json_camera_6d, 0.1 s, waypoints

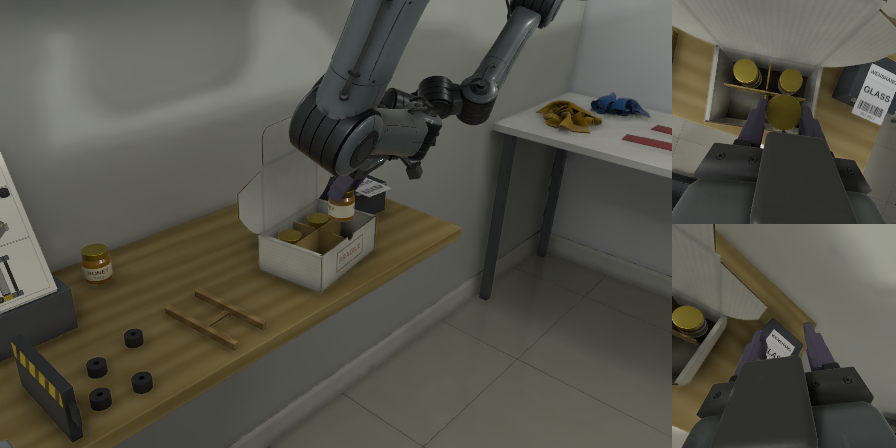R 50 -188 1377, -71 29 64, 5 -89 46, 54. L 15 -69 1245, -46 62 63, 53 -37 76, 47. Base. Camera 660, 3 -89 -46
{"right": {"position": [0.050, -0.188, 1.377], "rotation": [-0.703, -0.361, -0.613, 0.054, -0.887, 0.459], "gripper": 0.054}, "left": {"position": [0.015, -0.069, 1.245], "rotation": [-0.707, -0.688, 0.160, 0.533, -0.371, 0.761], "gripper": 0.047}, "base": [0.000, 0.000, 0.000]}

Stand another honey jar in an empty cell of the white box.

{"right": {"position": [0.050, -0.187, 1.377], "rotation": [-0.703, -0.361, -0.613, 0.054, -0.886, 0.460], "gripper": 0.054}, "left": {"position": [0.021, -0.072, 1.250], "rotation": [-0.712, -0.685, 0.154, 0.524, -0.373, 0.766], "gripper": 0.045}, "base": [0.000, 0.000, 0.000]}
